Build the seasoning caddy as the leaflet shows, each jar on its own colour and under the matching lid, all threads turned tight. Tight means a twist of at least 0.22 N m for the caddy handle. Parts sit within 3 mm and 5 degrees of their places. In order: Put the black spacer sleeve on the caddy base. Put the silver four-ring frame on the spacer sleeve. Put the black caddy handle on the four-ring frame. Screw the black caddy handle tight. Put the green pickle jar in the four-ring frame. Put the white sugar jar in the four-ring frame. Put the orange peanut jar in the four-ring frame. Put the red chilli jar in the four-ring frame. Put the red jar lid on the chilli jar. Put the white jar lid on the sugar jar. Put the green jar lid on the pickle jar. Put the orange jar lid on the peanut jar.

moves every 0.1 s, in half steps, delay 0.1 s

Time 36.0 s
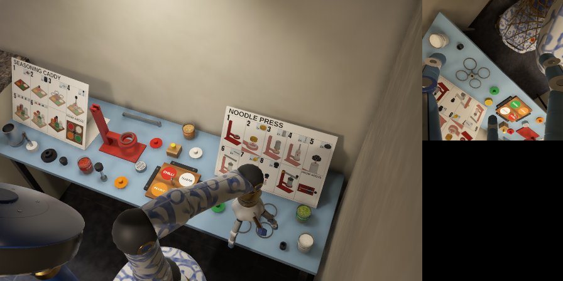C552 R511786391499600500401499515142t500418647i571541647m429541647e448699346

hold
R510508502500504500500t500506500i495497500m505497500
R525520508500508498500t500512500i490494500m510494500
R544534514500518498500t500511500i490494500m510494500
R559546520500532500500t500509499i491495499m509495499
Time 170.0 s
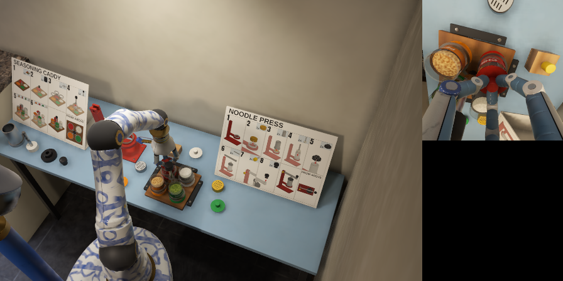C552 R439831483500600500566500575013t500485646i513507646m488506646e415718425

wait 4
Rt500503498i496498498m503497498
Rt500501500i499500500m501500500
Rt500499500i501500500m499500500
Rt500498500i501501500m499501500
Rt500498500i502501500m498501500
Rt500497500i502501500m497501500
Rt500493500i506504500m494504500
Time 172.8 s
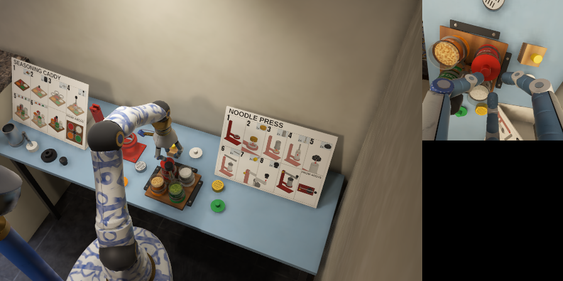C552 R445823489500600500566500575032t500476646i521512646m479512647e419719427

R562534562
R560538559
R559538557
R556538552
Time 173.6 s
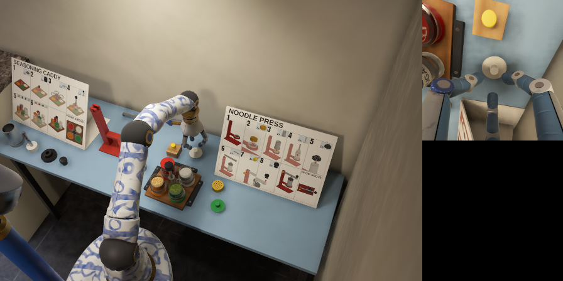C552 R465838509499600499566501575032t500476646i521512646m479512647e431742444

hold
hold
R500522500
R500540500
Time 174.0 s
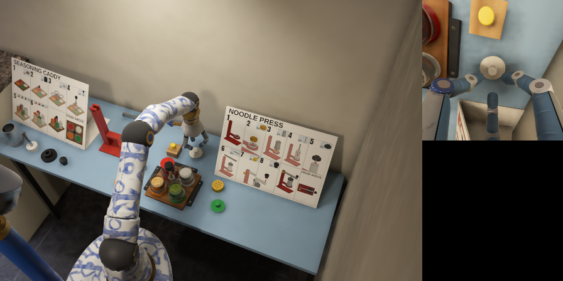C552 R465839509500600500566500575032t500476646i521512646m479512647e431743445

R500542502
R500536500
R500530500
R500524498
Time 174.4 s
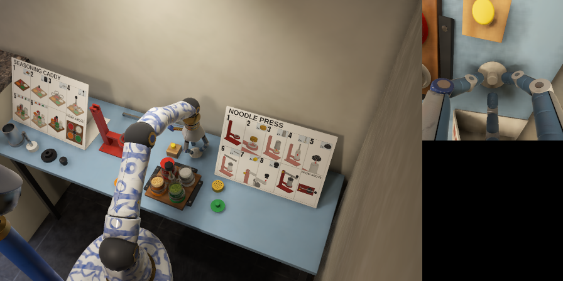C552 R465848509500600500566501575032t500476646i521512646m479512647e432747447

R500514498
R500502500
hold
hold
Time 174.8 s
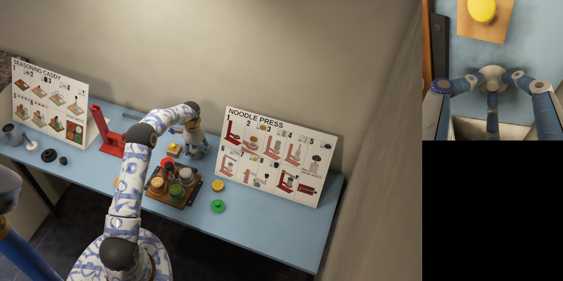C552 R465851509500600500566500575032t500476646i521512646m479512647e432748447

Rt500502500i498499500m503498500
Rt500505500i493496500m505497500
Ri496498500
R500500500t500505500i496498500m505497500
Rt500505500i496498500m505497500
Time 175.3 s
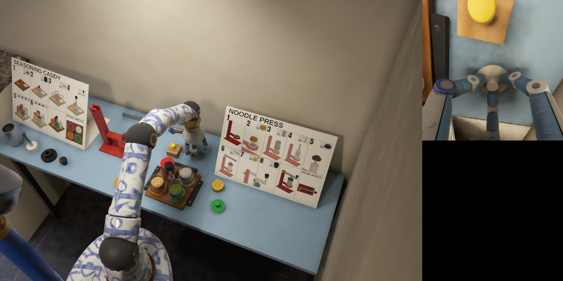C552 R465851509500600500566500575022t500481646i516510647m483510647e432748447

hold
Rt500503499i495497498m505497498
Rt500506497i492495495m509495495
Rt500507496i490494494m510494494
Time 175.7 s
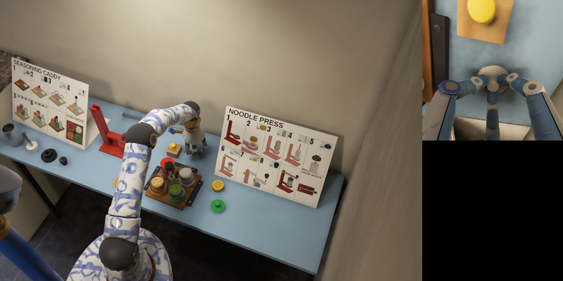C552 R465851509500600500566500575015t500484646i513508646m487507647e432748447

Ri491495496m509495495
Rt500506497
hold
hold
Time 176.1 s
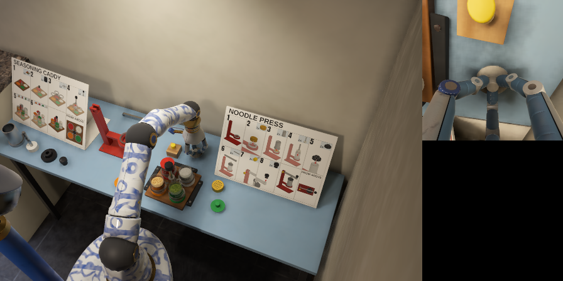C552 R465851509500600500566500575013t500485645i513507646m488507646e432748447

R500476500
R500452498500504500500
R498430491500524500500
R495418485500546500500
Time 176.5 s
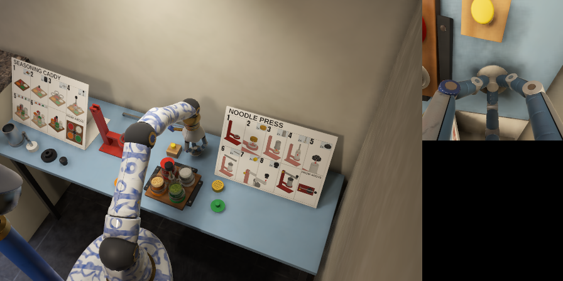C552 R465844509500600500569500573013t500485646i513507646m488507646e431742444

R493426470500558500500
R491442459498564500500
R489458450498566501500
R489470444500566502500
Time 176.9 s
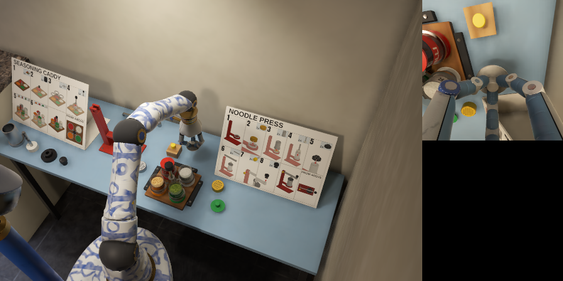C552 R464829502500600500594500535013t500485645i513507646m488507646e425730437

R488480440500566500500
R486488437498566500500e462466470
R483492430498566500500
R482494426498562500500
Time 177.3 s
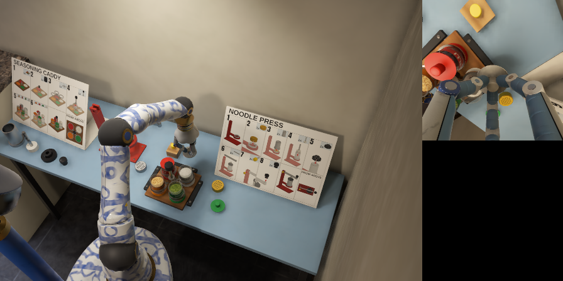C552 R460825488500600501599500484013t500485645i513507646m488507646e417721429

R485502433498544501500
R489512450498524501500
R494510474498510500500
R498502491
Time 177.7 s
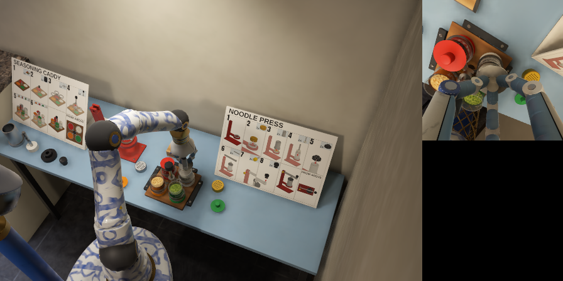C552 R458826475499600501590501456013t500485645i513507646m488507646e414717424

R500500500498500500500
hold
R500500500
R498504500
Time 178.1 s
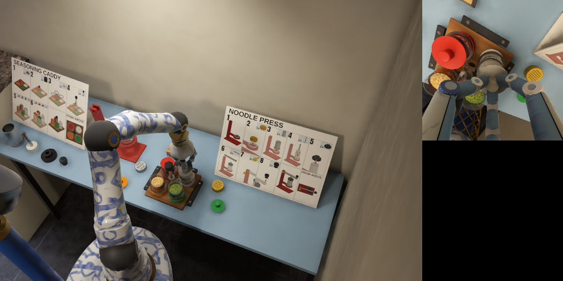C552 R457826474500600500590500456013t500485645i513507646m488507646e414717424

R498508500
R498510500
R497510497
R497510497
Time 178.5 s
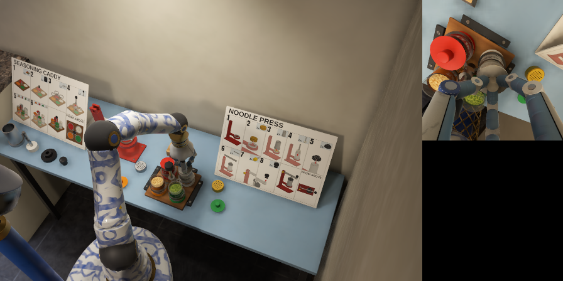C552 R457828474500600500590500456013t500485645i513507646m488507646e414717425

R498510500
R500510500
R500510500
R500512500
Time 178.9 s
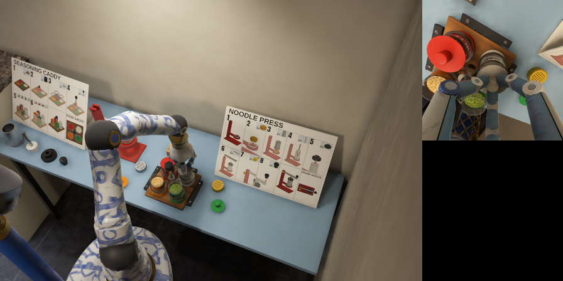C552 R457830474500600500590500456013t500485645i513507646m488507646e414718426

R500512500i491494495m508496496
R500510500
R500498500
hold
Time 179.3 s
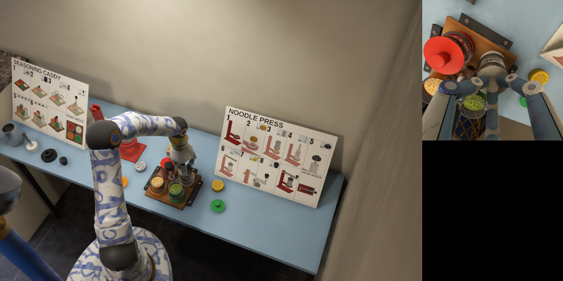C552 R457832474500600500590500456012t500485645i512507646m488507646e414719426

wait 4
Rt500503499i496497498m504498498
Rt500500499i499500500m501500500
Rt500499500i501500500m499501500
Rt500498500i501501500m499501500
Rt500498500i502501500m498501500
